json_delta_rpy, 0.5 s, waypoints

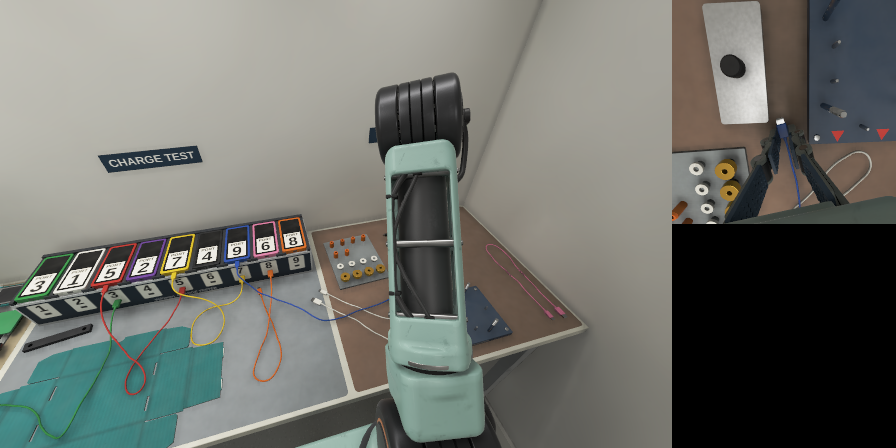R 419 -212 21, 0 0 -100, -97 -23 0, 15. Base. Camera 2 114 698, 73 -19 -65, -25 -97 0

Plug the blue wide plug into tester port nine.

{"arm": {"position": {"x": -2.1, "y": 4.2, "z": 29.1}, "rotation": {"roll": 0.0, "pitch": 0.0, "yaw": 0.5}, "grip": 0.00}}
